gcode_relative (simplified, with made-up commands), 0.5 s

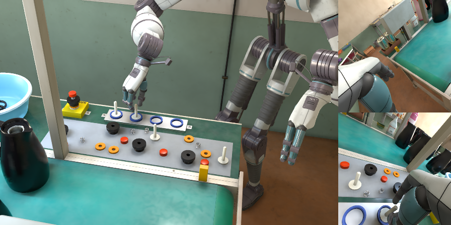R 637 -126 78, -1 1 -100, 98 18 -1, 12, tips 21 35 153, 23 81 154, 9 54 91. L 516 522 250, 0 0 -100, -94 -34 0, 119, tips 21 14 152, 30 -130 154, 6 -130 154. Base. Camera 1369 933 992, -53 -61 -59, -77 64 3

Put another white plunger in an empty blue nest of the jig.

T1 G91 G1 X2.8 Y55.7 Z44.5 A0.0 B0.0 C0.5 S12.1
T1 M100 (middle) 0.0 -0.2 1.0
